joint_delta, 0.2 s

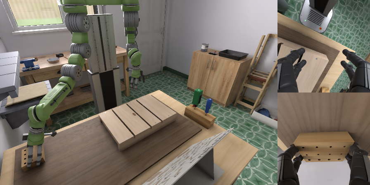R joints 48 10 33 37 3 -75 -20, 393 -646 39, -1 -40 -91, 100 -2 0, 114, tips 19 -64 147, 18 66 148, -18 65 147, -18 -63 147. L joints -29 -56 77 82 53 -147 20, 289 111 170, -8 16 -98, -41 90 18, 101, tips 18 58 146, 18 -59 147, -18 -58 147, -18 58 147. Torso joints 833. Base. Camera 1108 -464 700, -70 49 -52, 58 81 -1

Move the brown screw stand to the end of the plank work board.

R499503496497498503501486t500527501i500463502m500458498r500541499 L499501501498500499501501t500499500i500500500m500500500r500500500 B500500500
